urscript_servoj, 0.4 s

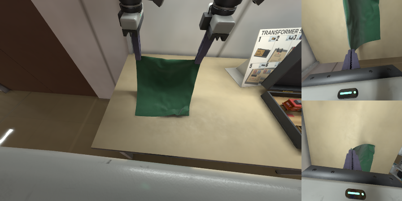R joints 119 26 -110 77 -68 86 -43, 553 -157 1017, 11 0 -99, -99 1 -11, 2. L joints 118 18 -110 71 114 -85 -42, 560 105 1015, 11 1 -99, -99 1 -11, 2. Torso joints 309. Base. Head 6 54. Camera 142 7 1268, 58 6 -81, 10 -100 0
servoj([2.0704, 0.4572, -1.9152, 1.3390, -1.1906, 1.4985, -0.7540]) # right
rq_move(250) # right
servoj([2.0529, 0.3061, -1.9167, 1.2346, 1.9815, -1.4911, -0.7329]) # left
rq_move(250) # left
set_torso([0.309])
set_base([0.000, 0.000, 0.0000])
set_head([0.0996, 0.9499])

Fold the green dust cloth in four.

servoj([2.1514, 0.4322, -1.8748, 1.2725, -1.1787, 1.5728, -0.7969]) # right
rq_move(253) # right
servoj([2.1453, 0.2855, -1.8971, 1.1749, 2.0103, -1.5590, -0.7466]) # left
rq_move(255) # left
set_base([0.000, 0.000, 0.0003])
